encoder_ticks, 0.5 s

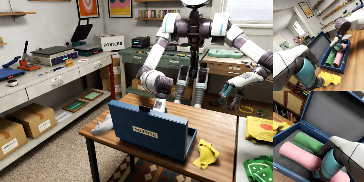R joints 68 10 -43 79 16 -80 43, 861 20 839, -5 6 -100, 100 -5 -5, 33, tips 21 27 154, 30 79 155, 5 81 155. L joints 64 52 -26 95 83 -65 -25, 790 325 1032, 18 -18 -97, -68 69 -25, 40, tips 22 -28 153, 30 -88 155, 6 -89 155. Torso joints 475. Base. Camera 1655 294 1456, -80 -42 -42, -45 89 -2
2826,2165,1560,2952,2228,1135,2540,33,21,27,154,30,79,155,5,81,155,2782,2638,1757,3127,2990,1313,1762,40,22,-28,153,30,-88,155,6,-89,155,475,0,0,2048

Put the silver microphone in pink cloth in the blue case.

2823,2165,1559,2947,2227,1143,2537,18,23,54,147,30,63,150,6,70,151,2781,2638,1757,3128,2990,1313,1762,40,22,-27,153,30,-88,155,6,-89,155,475,0,0,2048
